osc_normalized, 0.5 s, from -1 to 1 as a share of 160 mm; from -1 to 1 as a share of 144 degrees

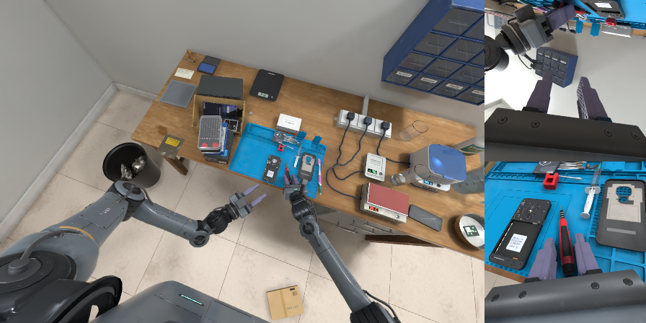R 523 -114 24, 76 31 -57, 38 -92 0, 31. L 385 5 135, 82 -57 -7, 57 82 0, 40. Camera 213 19 886, 34 12 -93, 34 -94 0

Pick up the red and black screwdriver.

[0.000, 0.000, -0.003, 0.000, 0.000, 0.000, 1.00, 0.000, 0.000, 0.000, 0.000, 0.000, 0.000, 0.16]
